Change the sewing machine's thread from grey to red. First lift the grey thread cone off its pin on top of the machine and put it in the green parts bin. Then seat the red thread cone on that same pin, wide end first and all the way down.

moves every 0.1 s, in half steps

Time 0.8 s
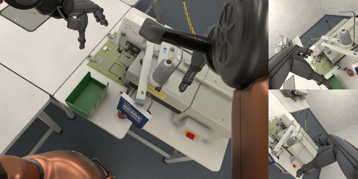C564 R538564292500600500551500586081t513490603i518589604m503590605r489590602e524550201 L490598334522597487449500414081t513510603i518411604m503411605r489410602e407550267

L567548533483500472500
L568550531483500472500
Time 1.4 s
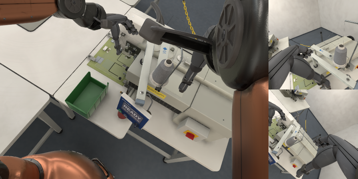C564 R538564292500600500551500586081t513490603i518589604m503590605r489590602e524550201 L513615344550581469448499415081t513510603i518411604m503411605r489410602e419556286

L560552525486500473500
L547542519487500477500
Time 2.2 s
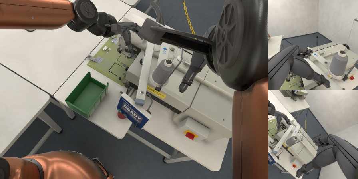C564 R538564292500600500551500586081t513490603i518589604m503590605r489590602e524550201 L523623347561569462448500415081t513510603i518411604m503411605r489410602e422566301

L509506497t500496501i500505501m500505500r500505500
L521514493t500496501i500507501r500505500
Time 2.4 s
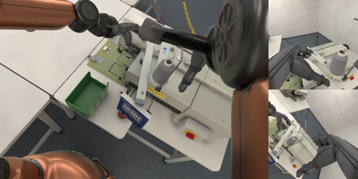C564 R538564292500600500551500586081t513490603i518589604m503590605r489590602e524550201 L525624347561569462448500415081t513508604i518415605m503413605r490413602e423566301

L539522484t500492501i500507501m500505500r500505500
L553530477i500504500m500505500r500505500
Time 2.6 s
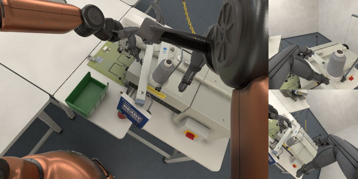C564 R538564292500600500551500586081t513490603i518589604m503590605r489590602e524550201 L530627345561569462447500415073t513504605i518419606m503416605r490416602e426567302

L561534474t500498500i500501500m500501500
L561532474t500489501i500506500m500503500r500503500
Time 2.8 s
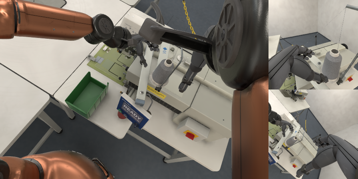C564 R538564292500600500551500586081t513490603i518589604m503590605r489590602e524550201 L537631342561569462447500415070t513502605i518420605m503418605r490419602e430569304

L556524473t499500500i500501500m500501500
L548516474t500490501i500505501m500504500
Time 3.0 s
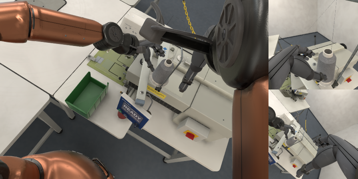C564 R538564293500600500551500586081t513490603i518589604m503590605r489590602e524550201 L543633339561570462447500415064t512498605i518423606m503419605r490420602e436570305

L541510477t500504499i500497500m500501500
L531506480
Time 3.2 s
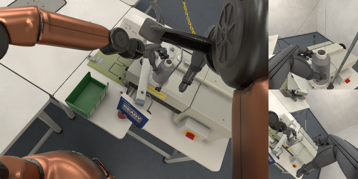C564 R538564292500600500551500586081t513490603i518589604m503590605r489590602e524550201 L547634336561570462447500415063t513497605i518422606m503420605r490420602e440571304

L521500486
L512500491
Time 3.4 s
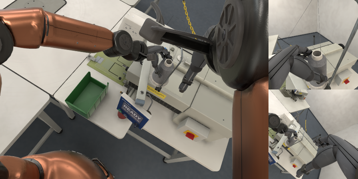C564 R538564292500600500551500586081t513490603i518589604m503590605r489590602e524550201 L549634335561570462447500415068t512500604i518420606m503420605r490420602e442571304

hold
hold
hold
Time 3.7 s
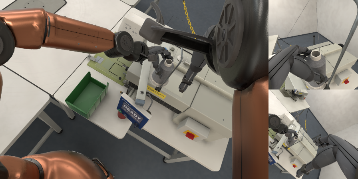C564 R538564292500600500551500586081t513490603i518589604m503590605r489590602e524550201 L549634335561570462448500415068t512501604i518420606m503420605r490420602e442571303

hold
hold
L499498498
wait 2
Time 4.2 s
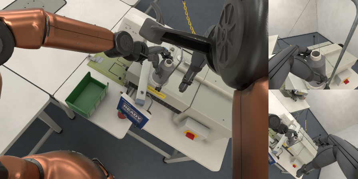C564 R538564292500600500551500586081t513490603i518589604m503590605r489590602e524550201 L549634335561570462448500415068t512501604i518420606m503420605r490420602e442571303

L499500498500502500500
hold
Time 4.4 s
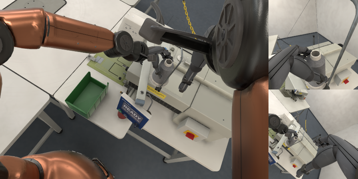C564 R538564292500600500551500586081t513490603i518589604m503590605r489590602e524550201 L549634335561570462447500415068t512501604i518420606m503420605r490420602e442571303

Lt500494500i500504500m500505500r500505500
hold
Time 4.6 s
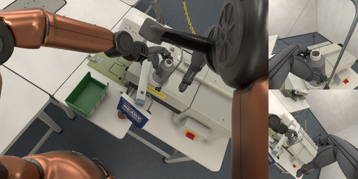C564 R538564292500600500551500586081t513490603i518589604m503590605r489590602e524550201 L549634335561570462447500415063t513498604i518422606m504423605r490422602e442571304

L500498500i500504500m500505500r500505500
Lt500495500i500504500m500505500r500505500
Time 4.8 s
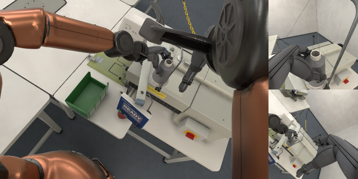C564 R538564292500600500551500586081t513490603i518589604m503590605r489590602e524550201 L549634335561570462447500415059t513496604i518424606m504425605r490424602e442571303

Lt500495500i500504500m500505500r500505500
Lt500495500i500504500m500501500r500505500
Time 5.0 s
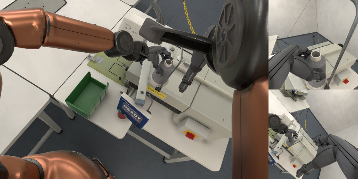C564 R538564292500600500551500586081t513490603i518589604m503590605r489590602e524550201 L549634335561570462447500415052t513492604i518427606m504428605r490428602e442571303

Lt500495500i500504500m500499500r500505500
Lt500495500i500504500m500498500r500505500
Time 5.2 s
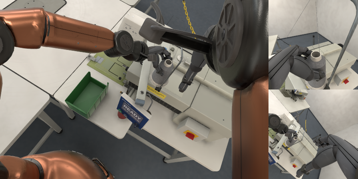C564 R538564292500600500551500586081t513490603i518589604m503590605r489590602e524550201 L549634335561570462447500415050t513490604i518429606m504427605r490431602e442571303

Lt500500501i500499500m500501500r500503500
Lt500491500i500504500m500504500r500501500
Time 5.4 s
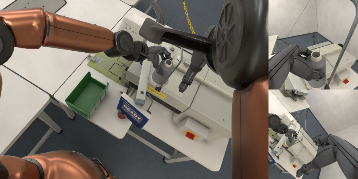C564 R538564292500600500551500586081t513490603i518589604m503590605r489590602e524550201 L549634335561570462447500415050t513491605i518429606m504427605r490432602e442571303

Lt501480497i500510499m500507499r500502500
Lt502473494i500514498m500508499r500504500
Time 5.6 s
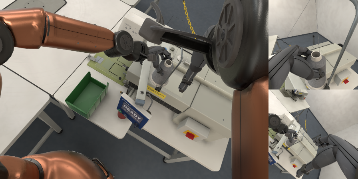C564 R538564292500600500551500586081t513490603i518589604m503590605r489590602e524550201 L549634335561570462447500415046t513488605i518430605m504429605r489431602e442571303

hold
L500494500t501474494i500516498m500509499r500505499
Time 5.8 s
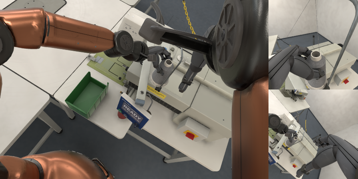C564 R538564292500600500551500586081t513490603i518589604m503590605r489590602e524550201 L549634335561570462447500415046t513488605i518430605m503429605r489432602e442571303

L500484500
L499464498
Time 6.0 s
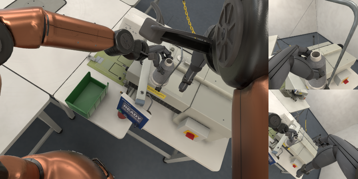C564 R538564293500600500551500586081t513490603i518589604m503590605r489590602e524550201 L549632335561570462447500415045t513488605i518430605m503429605r489433602e442570303

L499448498t501474493
L499432498
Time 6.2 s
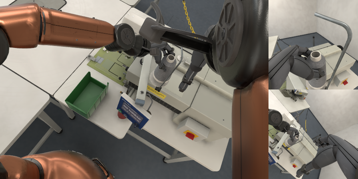C564 R538564293500600500551500586081t513490603i518589604m503590605r489590602e524550201 L549626335561570462447500415045t513488605i518430605m503429605r489433602e442567300

L499426498
L499430498
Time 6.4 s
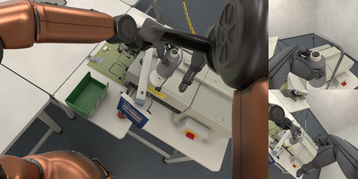C564 R538564292500600500551500586081t513490603i518589604m503590605r489590602e524550201 L549618335561570462447500415045t513488605i518430605m503429605r489433602e443564296

L497440499
L498458501
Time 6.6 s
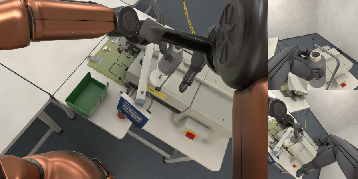C564 R538564292500600500551500586081t513490603i518589604m503590605r489590602e524550201 L549612335561570462447500415045t513488604i518430605m503429605r489433602e443562292

L500476500
L500490500
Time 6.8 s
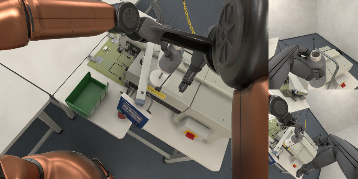C564 R538564292500600500551500586081t513490603i518589604m503590605r489590602e524550201 L549610335561570462447500415045t513488604i518430605m503429605r489433602e443561291

hold
hold
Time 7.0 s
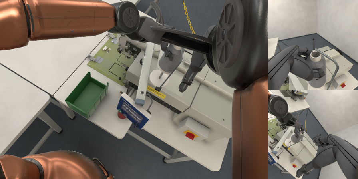C564 R538564292500600500551500586081t513490603i518589604m503590605r489590602e524550201 L549610335561570462447500415045t513488604i518430605m503429605r489433602e443561291

L491498503
L479498512
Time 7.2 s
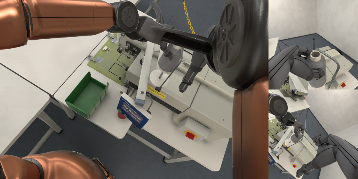C564 R538564292500600500551500586081t513490603i518589604m503590605r489590602e524550201 L548610335561570462447500415045t513488604i518430605m503429605r489433602e442561291

L458500524501498497500
L438504535502496499500
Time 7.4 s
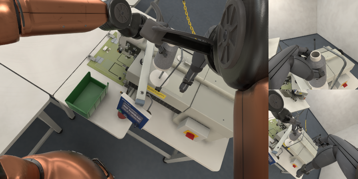C564 R538564292500600500551500586081t513490603i518589604m503590605r489590602e524550201 L543610339562570463448501415045t513488604i518430605m503429605r489433602e439561292

L424516542500490500500
R497498499 L422534543500484500500
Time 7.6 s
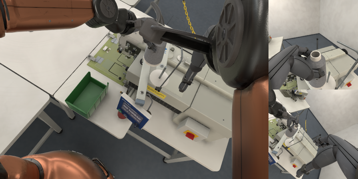C564 R538564292500600500551500586081t513490603i518589604m503590605r489590602e524550201 L534613344563569466452501412045t513488604i518430605m503429605r489433602e434561293

L427554539500480500500
L434570535500476500500
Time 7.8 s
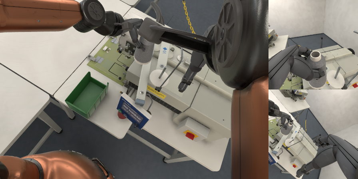C564 R538564292500600500551500586081t513490603i518589604m503590605r489590602e524550201 L526619348566569471459501409045t513488604i518430605m503429605r489433602e428561295

L441584530500476500500
L446592526501476502500
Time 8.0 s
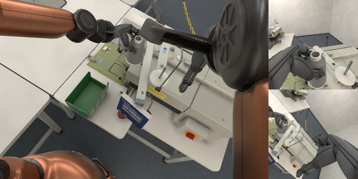C564 R538564292500600500551500586081t513490603i518589604m503590605r489590602e524550201 L520629351568569477468501405045t513488604i518430605m503429605r489433602e423564298

L449592523498476501500
L450594520498478501500
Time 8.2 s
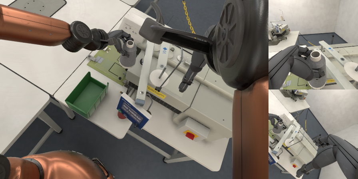C564 R538564292500600500551500586081t513490603i518589604m503590605r489590602e524550201 L515639354570569483477500403045t513488604i518430605m503429605r489433602e419569303

L451594518500478500500
L453596513500478500500
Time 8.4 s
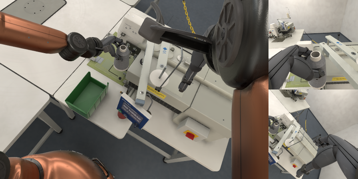C564 R538564292500600500551500586081t513490603i518589604m503590605r489590602e524550201 L509650356571569489485500401045t513488604i518430605m503429605r489433602e414575309

L455596512500480500500t500474494i499516498m500509498r501504500
L455596512500480500500
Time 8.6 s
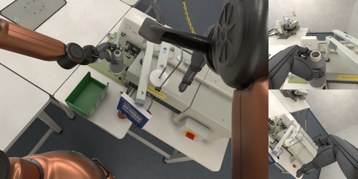C564 R538564292500600500551500586081t513490603i518589604m503590605r489590602e524550201 L505661358572569495492500400045t513488605i518430605m503429605r489433602e411582314

L453598511500480500500
L452598509500480500500
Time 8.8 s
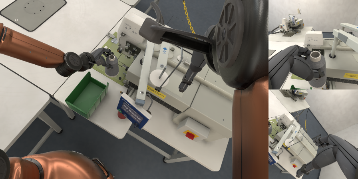C564 R538564292500600500551500586081t513490603i518589604m503590605r489590602e524550201 L500672359572569500500500400045t512488605i517430605m503430605r489433602e408590318

L454598508500480500500
L454598508500480500500
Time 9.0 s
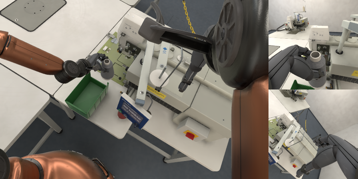C564 R538564292500600500551500586081t513490603i518589604m503590605r489590602e524550201 L495682360572569506508500400045t512488605i517431605m503430605r489433602e406599321

L453598506500480500500
L455598506500482500500
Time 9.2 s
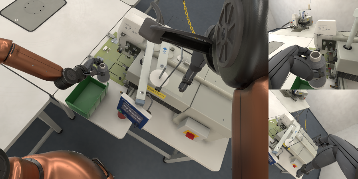C564 R538564292500600500551500586081t513490603i518589604m503590605r489590602e524550201 L490693361571569511515500401045t512488605i517431605m503430605r489433602e404608323

L454598508500480500500e483592511
L454598508500480500500e482596504
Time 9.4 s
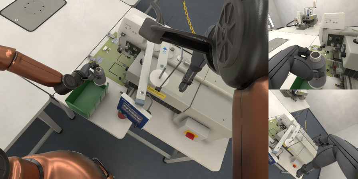C564 R538564292500600500551500586081t513490603i518589604m503590605r489590602e524549201 L486701362571569515520500402045t512488605i517431605m503430605r489433602e402618325

L456594507500480500500
L460586506500482500500
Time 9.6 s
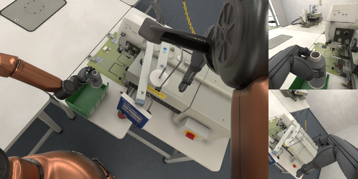C564 R538564292500600500551500586081t513490603i518589604m503590605r489590602e524550201 L480715363569569521529500404045t512488605i517431605m503430605r489433602e401628325

L472562506500488500500
L482542502500492500500
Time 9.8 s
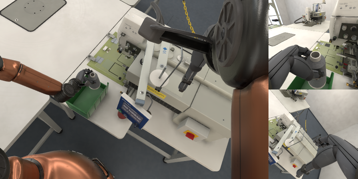C564 R538564292500600500551500586081t513490603i518589604m503590605r489590602e524550201 L477721364568569524533500406045t512488605i517431605m503430605r489433602e400635324

L490518502
hold
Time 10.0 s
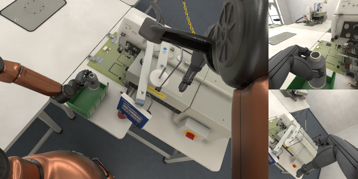C564 R538564292500600500551500586081t513490603i518589604m503590605r489590602e524550201 L477722364568569525534500406045t512488605i517431605m503430605r489433602e400637324

hold
hold
L504514499501500502500
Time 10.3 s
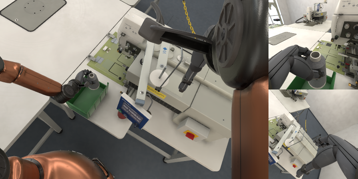C564 R538564292500600500551500586081t513490603i518589604m503590605r489590602e524550201 L477722364568569525534500406045t512488605i517431605m503430605r489433602e400637324

L508532499499500504500
L510556498498502505500
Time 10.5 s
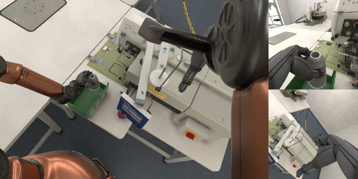C564 R538564292500600500551500586081t513490603i518589604m503590605r489590602e524550201 L477726364567570525534501406045t512488605i517431605m503430605r489433602e402640324

L510576498498502505500
L506586500
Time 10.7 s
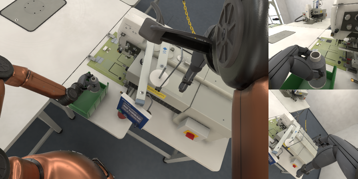C564 R538564292500600500551500586081t513490603i518589604m503590605r489590602e524550201 L479734364566572523533500406045t512488605i517431605m503430605r489433602e405646324

L502588499
L500584500
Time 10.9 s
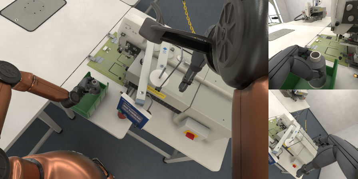C564 R538564292500600500551500586081t513490603i518589604m503590605r489590602e524550201 L479744364566572523533500406045t512488605i517431605m503430605r489433602e408654322

L499574498501500502500e519564476
L499558498
